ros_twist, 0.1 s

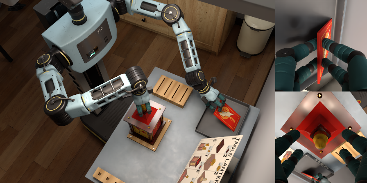R 473 -100 265, 0 1 -100, -81 59 0, 64, tips 19 -40 131, 19 40 131, -19 40 131, -19 -39 131. L 713 175 85, 64 10 -76, 75 12 65, 0, tips 19 7 130, 19 -7 130, -19 -7 130, -19 6 130. Base. Camera 889 -453 1317, -39 32 -86, 77 63 -11

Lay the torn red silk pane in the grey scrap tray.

right_twist: {linear: {x: -0.094, y: -0.123, z: 0.075}, angular: {x: 0.00, y: 0.00, z: 0.00}}
right_gripper: {position: 0.112}
right_thumb: {thumb_x: -0.001, thumb_y: -0.017, thumb_z: 0.002}
right_index: {index_x: 0.000, index_y: 0.020, index_z: 0.002}
right_middle: {middle_x: 0.000, middle_y: 0.021, middle_z: 0.001}
right_ring: {ring_x: 0.000, ring_y: -0.033, ring_z: 0.001}
left_twist: {linear: {x: -0.029, y: -0.007, z: -0.047}, angular: {x: 0.00, y: 0.00, z: 0.00}}
left_gripper: {position: 0.000}
left_thumb: {thumb_x: 0.000, thumb_y: 0.000, thumb_z: 0.000}
left_index: {index_x: 0.000, index_y: 0.000, index_z: 0.000}
left_middle: {middle_x: 0.000, middle_y: 0.000, middle_z: 0.000}
left_ring: {ring_x: 0.000, ring_y: 0.000, ring_z: 0.000}
cmd_vel: {linear: {x: 0.000, y: 0.000}, angular: {z: 0.00}}
